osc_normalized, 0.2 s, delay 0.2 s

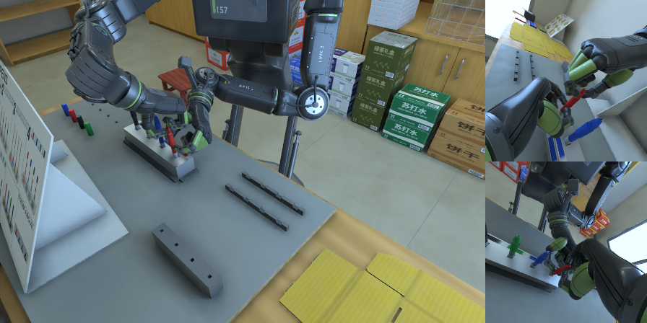R 490 -30 941, -4 4 -100, -85 52 5, 1, tips 18 34 106, 19 57 108, 6 43 73, -10 41 65, -21 39 58. L 495 -34 898, 81 -44 -39, -48 -88 0, 0, tips 19 -35 106, 19 -56 108, 7 -45 62, -10 -43 55, -22 -42 51. Base. Camera 981 315 1361, -71 -26 -66, -32 95 -3

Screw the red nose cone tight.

[0.005, -0.011, 0.003, -0.028, 0.022, -0.558, 1.00, 0.000, 0.010, 0.003, 0.002, -0.012, -0.001, 0.000, 0.001, -0.014, 0.000, 0.000, -0.014, 0.000, 0.006, -0.002, -0.001, -0.004, 0.000, 0.000, 0.000, 0.000, 1.00, 0.000, 0.000, 0.000, 0.000, 0.000, 0.000, 0.000, 0.000, 0.000, 0.000, 0.000, 0.000, 0.000, 0.000, 0.000, 0.000, 0.000, 0.000]
